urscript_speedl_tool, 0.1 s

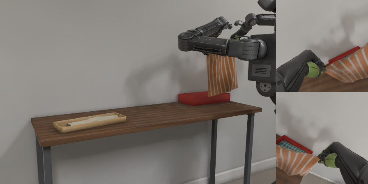R 673 -16 1831, -4 99 9, -38 -10 92, 0, tips 14 44 125, 27 49 125, 4 49 125, -13 47 122, -27 49 109. L 459 12 1714, 1 98 18, 53 15 -84, 0, tips 14 -41 125, 20 -50 125, 4 -48 126, -13 -47 122, -28 -49 109. Base. Camera 376, 0 16 99, 100 0 0

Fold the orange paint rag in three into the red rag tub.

speedl(in_tool([-0.014, -0.006, 0.011, -0.01, 0.02, -0.23]), a=5) # right
rq_move(255) # right
set_thumb([0.000, 0.000, 0.000]) # right
set_index([0.000, 0.000, 0.000]) # right
set_middle([0.000, 0.000, 0.000]) # right
set_ring([0.000, 0.000, 0.000]) # right
set_little([0.000, 0.000, 0.000]) # right
speedl(in_tool([0.012, -0.007, -0.056, -0.07, -0.17, 0.10]), a=5) # left
rq_move(255) # left
set_thumb([0.000, 0.000, 0.000]) # left
set_index([0.000, 0.000, 0.000]) # left
set_middle([0.000, 0.000, 0.000]) # left
set_ring([0.000, 0.000, 0.000]) # left
set_little([0.000, 0.000, 0.000]) # left
set_base([0.000, 0.000, 0.00])
